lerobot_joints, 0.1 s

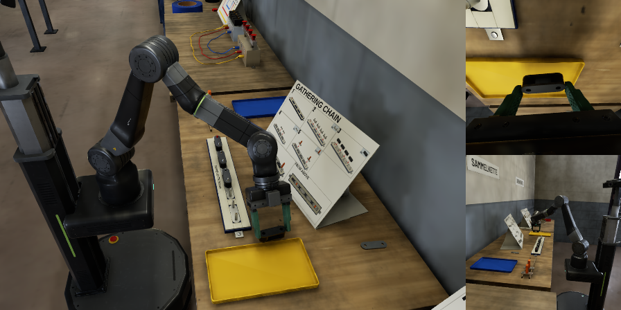R joints 30 38 77 -30 51 69, 514 -432 77, 5 -48 -87, 99 12 0, 73. Torso joints 346. Base. Camera 301 -1015 793, 14 78 -61, 98 -18 0
{"j1.pos": 30.2, "j2.pos": 37.7, "j3.pos": 76.7, "j4.pos": -30.2, "j5.pos": 51.3, "j6.pos": 69.2, "grip.pos": 66, "t1.pos": 346.0, "forward.pos": 0.0, "left.pos": 0.0, "turn_left.pos": 0.0}

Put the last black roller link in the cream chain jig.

{"j1.pos": 29.9, "j2.pos": 33.5, "j3.pos": 81.3, "j4.pos": -28.1, "j5.pos": 47.4, "j6.pos": 60.9, "grip.pos": 58, "t1.pos": 346.0, "forward.pos": 0.0, "left.pos": 0.0, "turn_left.pos": 0.0}
